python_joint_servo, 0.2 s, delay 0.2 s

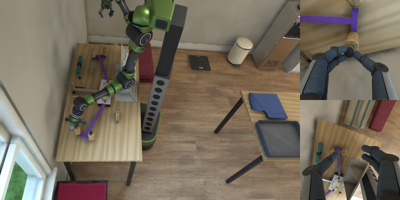R joints 29 8 124 36 -107 127, 472 -374 1186, 5 -9 -99, -77 -64 2, 53, tips 0 -36 145, 12 35 147, -12 35 146. L joints 51 5 89 -10 -61 -147, 383 580 960, 12 -14 -98, 21 97 -11, 13, tips 0 16 145, 12 -15 146, -12 -14 146. Torso joints 831. Base. Camera -73 1293 2446, 0 -59 -81, -97 -20 15
right.servo_j([0.504, 0.142, 2.166, 0.621, -1.870, 2.225])
right.gripper.move(0.053)
right.move_thumb(0.000, -0.036, 0.145)
right.move_index(0.012, 0.035, 0.147)
right.move_middle(-0.012, 0.035, 0.146)
left.servo_j([0.892, 0.084, 1.553, -0.170, -1.060, -2.570])
left.gripper.move(0.013)
left.move_thumb(0.000, 0.016, 0.145)
left.move_index(0.012, -0.015, 0.146)
left.move_middle(-0.012, -0.014, 0.146)
torso.move(0.831)
base.move(0.000, 0.000, 0.000)

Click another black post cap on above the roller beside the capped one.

right.gripper.move(0.054)
right.move_thumb(0.000, -0.035, 0.145)
right.move_middle(-0.012, 0.036, 0.146)
left.servo_j([0.885, 0.082, 1.541, -0.195, -1.040, -2.560])
left.gripper.move(0.000)
left.move_thumb(0.000, 0.003, 0.140)
left.move_index(0.012, -0.004, 0.143)
left.move_middle(-0.012, -0.005, 0.142)
